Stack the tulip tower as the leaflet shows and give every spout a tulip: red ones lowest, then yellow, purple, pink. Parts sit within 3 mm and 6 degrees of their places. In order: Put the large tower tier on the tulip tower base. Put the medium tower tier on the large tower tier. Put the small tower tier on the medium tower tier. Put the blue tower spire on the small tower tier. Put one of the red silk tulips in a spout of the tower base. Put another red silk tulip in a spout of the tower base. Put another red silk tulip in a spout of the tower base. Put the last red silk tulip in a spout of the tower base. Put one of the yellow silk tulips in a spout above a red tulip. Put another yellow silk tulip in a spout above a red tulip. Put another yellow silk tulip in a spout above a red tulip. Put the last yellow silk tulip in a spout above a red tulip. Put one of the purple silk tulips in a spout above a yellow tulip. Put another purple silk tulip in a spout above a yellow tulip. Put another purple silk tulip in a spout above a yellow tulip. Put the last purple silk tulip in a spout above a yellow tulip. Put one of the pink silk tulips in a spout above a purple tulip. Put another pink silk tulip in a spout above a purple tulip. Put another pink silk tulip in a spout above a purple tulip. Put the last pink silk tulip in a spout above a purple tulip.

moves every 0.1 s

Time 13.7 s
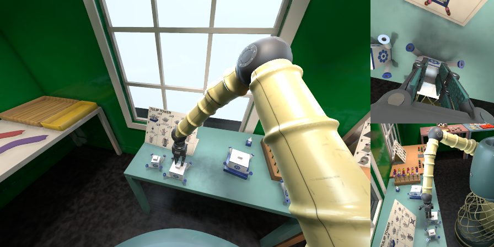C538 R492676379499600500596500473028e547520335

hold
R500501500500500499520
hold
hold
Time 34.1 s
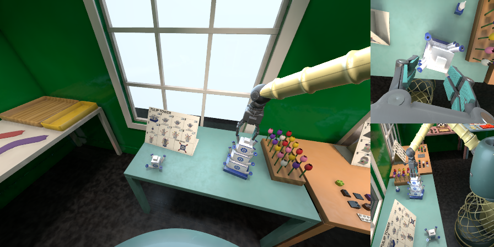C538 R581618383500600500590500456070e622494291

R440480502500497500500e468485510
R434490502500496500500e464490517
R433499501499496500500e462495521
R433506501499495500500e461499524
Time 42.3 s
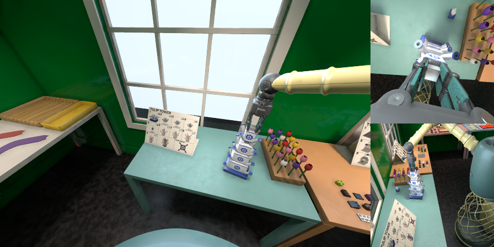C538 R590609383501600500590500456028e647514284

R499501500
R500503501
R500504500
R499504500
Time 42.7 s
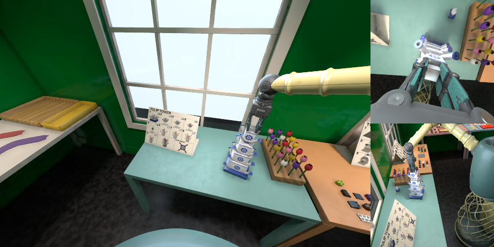C538 R590610383501600500590500456028e647514284

R499504500
R499504500e502505502
R499504500
R500504500
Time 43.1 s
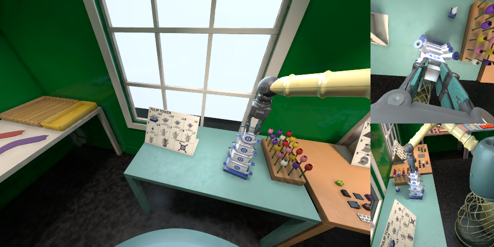C538 R590612383501600500590499456028e647515285

R500504500
R499504500
R499504500
R500504500
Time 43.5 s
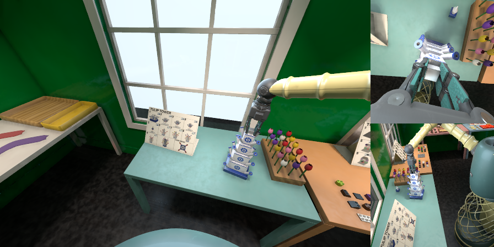C538 R590614383501600500590499456028e647516286

R500504500
R500503500
R499503499
hold
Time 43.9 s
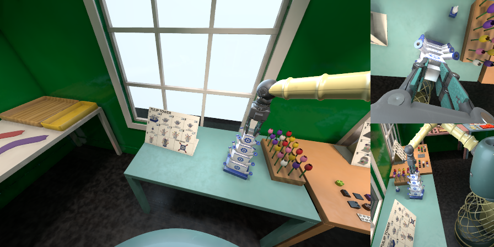C538 R590615383501600500590499456028e647516286

hold
hold
R500499500500500500500
hold
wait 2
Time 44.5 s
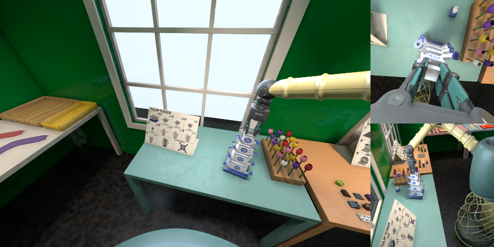C538 R590615383501600500590499456028e647516286

R499500500500500500518
hold
hold
hold
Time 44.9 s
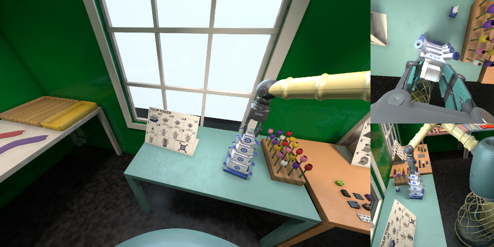C538 R590615383501600500590499456046e647516286

R500497499
R500489499
R501481501500500500524
R503477505e500495495
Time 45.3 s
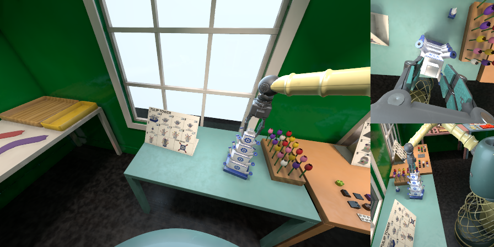C538 R591610384501600500590499456060e647514285

R508478512
R519482525
R528492537e496509515
R533510543500500500500e497519522
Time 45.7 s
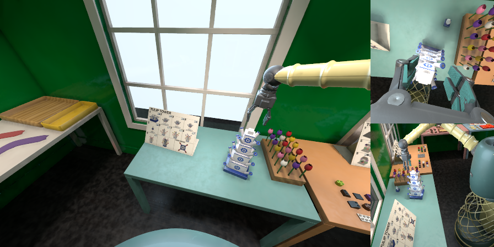C538 R600604396500600500590500456070e646515288

R535526544e495525527
R532537541e495529528
R529542538e495532528
R527547535e494533527
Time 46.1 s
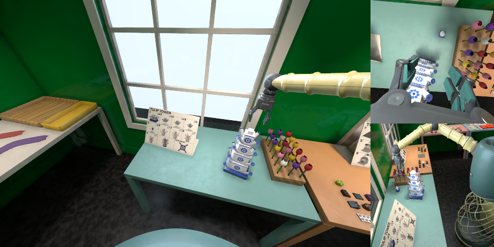C538 R613620413500600499590500456070e643528300

R526550533e493536527
R524551531e492537526
R523552530501499500500e490539526
R522553529e489542525
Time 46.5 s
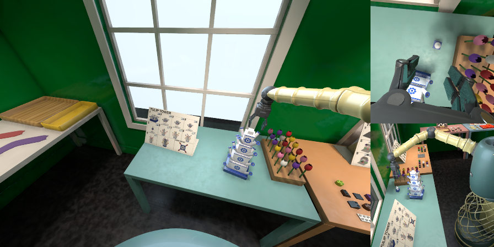C538 R624642426499600499590500457070e639544312

R520553527e487543524
R517553522502500499500e488541520
R512549515e490536516
R506540508e493527511
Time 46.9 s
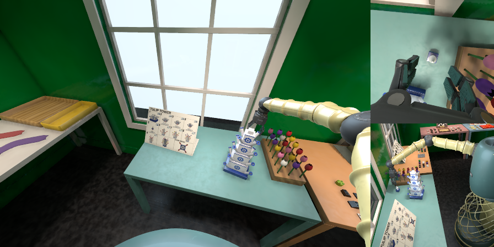C538 R630661433499600499590500457070e634561321

R501531503e495519508
R500523501e498513503
R500516499e500509501
Re501504500
